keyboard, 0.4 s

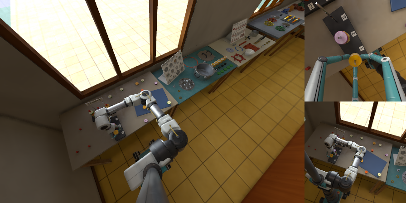R -338 969 201, 0 100 0, 88 0 -48, 38, tips 0 -26 199, 22 13 199, -21 12 199. Base. Camera 1092, 0 88 48, 100 0 0

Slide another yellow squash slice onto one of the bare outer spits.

> f66 w1 x15
